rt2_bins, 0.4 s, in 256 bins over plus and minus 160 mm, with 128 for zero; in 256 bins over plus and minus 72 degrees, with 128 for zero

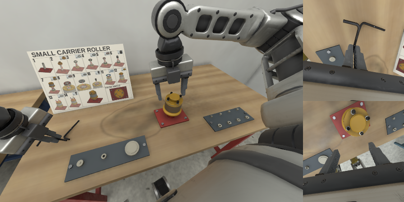R 324 -221 191, -6 -17 -98, -34 -92 18, 72. L 406 189 86, 18 -13 -98, 79 -57 22, 4. Base. Camera 113 -37 422, 64 -32 -70, -45 -89 0

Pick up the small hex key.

0 142 154 133 117 131 196 112 110 59 174 111 107 84 255 128 128 128
